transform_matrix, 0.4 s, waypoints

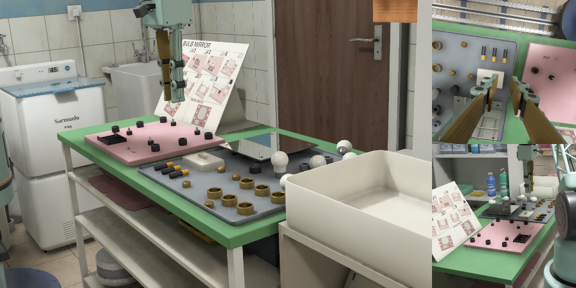R 442 -707 196, 0 0 -100, 0 100 0, 28. Base. Camera -164 -1891 430, 50 82 -27, 84 -53 -7
matrix: -1.000 -0.004 0.001 0.442 -0.004 1.000 -0.003 -0.707 -0.001 -0.003 -1.000 0.196; gripper: 0.028
base: 0.000 0.000 0.000

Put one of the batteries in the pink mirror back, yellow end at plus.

matrix: -1.000 -0.005 0.002 0.438 -0.005 1.000 -0.004 -0.708 -0.002 -0.004 -1.000 0.121
